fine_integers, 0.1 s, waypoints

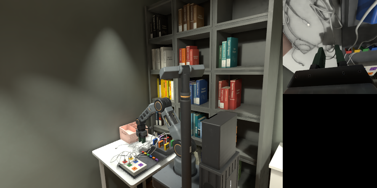R 523 -35 89, 0 1 -100, -100 0 0, 30. Base. Camera -495 832 762, 74 -65 -18, -67 -74 -6
52304,-3455,8946,-22178,22210,72,3007,0,0,0

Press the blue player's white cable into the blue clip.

52456,-3585,8751,-22241,22213,-51,7007,6,1,-5
